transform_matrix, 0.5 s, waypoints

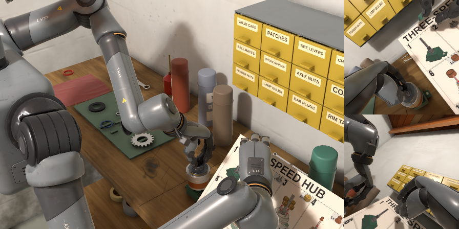R 472 -359 1131, 62 55 -56, 40 39 83, 12, tips 17 32 124, 25 61 124, 6 61 124, -14 61 121. L 449 -200 1031, 1 0 -100, -100 -3 -1, 18, tips 18 -31 123, 25 -65 124, 6 -67 125, -13 -41 61. Base. Camera -139 -918 1780, 48 69 -54, 80 -60 -5
right matrix: -0.677 0.400 0.618 0.472 0.736 0.389 0.554 -0.359 -0.019 0.830 -0.558 1.131; gripper: 0.012; thumb: 0.017 0.032 0.124; index: 0.025 0.061 0.124; middle: 0.006 0.061 0.124; ring: -0.014 0.061 0.121
left matrix: 0.031 -0.999 0.012 0.449 -1.000 -0.031 0.001 -0.200 0.000 -0.012 -1.000 1.031; gripper: 0.018; thumb: 0.018 -0.031 0.123; index: 0.025 -0.065 0.124; middle: 0.006 -0.067 0.125; ring: -0.013 -0.041 0.061
base: 0.000 0.000 0.000

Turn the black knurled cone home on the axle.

right matrix: -0.677 0.401 0.617 0.472 0.736 0.390 0.554 -0.359 -0.019 0.829 -0.559 1.131; thumb: 0.017 0.032 0.123; index: 0.025 0.061 0.125; middle: 0.006 0.061 0.125
left matrix: -0.868 -0.496 0.010 0.448 -0.496 0.868 -0.004 -0.197 -0.007 -0.008 -1.000 1.031; gripper: 0.002; thumb: 0.017 -0.040 0.121; index: 0.025 -0.062 0.123; middle: 0.006 -0.062 0.123; ring: -0.013 -0.043 0.057
